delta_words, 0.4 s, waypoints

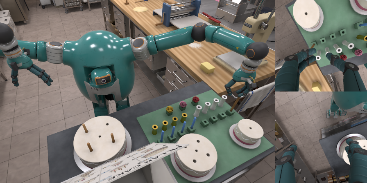R -490 489 558, 0 100 0, 100 0 8, 126, tips 0 -75 146, 12 74 147, -12 74 147. L 462 586 562, 4 100 1, -100 4 5, 26, tips 0 22 146, 12 -21 147, -12 -21 147. Base. Camera 786, -2 71 71, 100 2 0

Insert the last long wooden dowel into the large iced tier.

R right 0 L right 46 down 20 away 15 ccw 1 tipright 1 open 1t500500500i500500500m500500500
